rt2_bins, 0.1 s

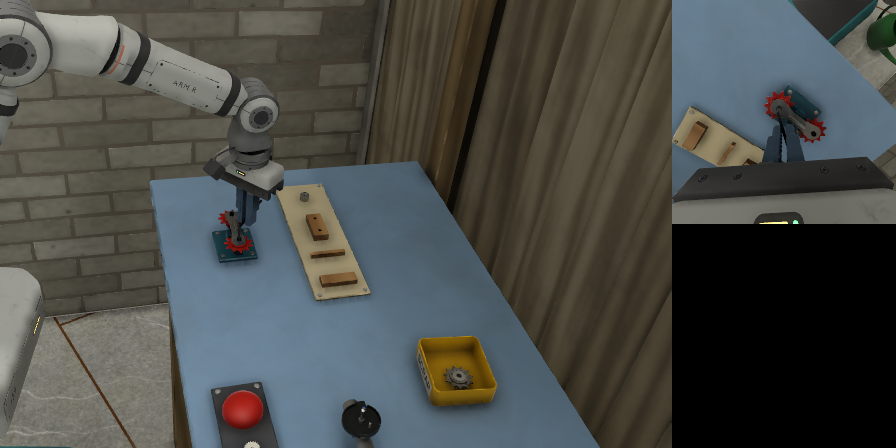R 531 203 79, 0 1 -100, -82 57 1, 6. Camera 529 -864 910, 12 78 -61, 99 -6 11

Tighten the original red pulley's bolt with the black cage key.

0 129 127 129 127 130 116 255
